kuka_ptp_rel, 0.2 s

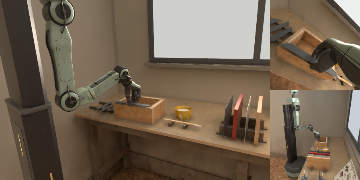R joints 6 -8 119 13 -74 -17, 512 18 131, 2 2 -100, 98 21 3, 26, tips 20 34 149, 31 78 150, 8 79 149, -14 52 68. Torso joints 784. Base. Camera -381 -963 580, 66 70 -27, 72 -69 -6

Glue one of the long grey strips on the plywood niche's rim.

PTP_REL {A1 0.03, A2 -0.40, A3 -1.45, A4 0.14, A5 1.78, A6 -0.44}
GRIP(10.8)
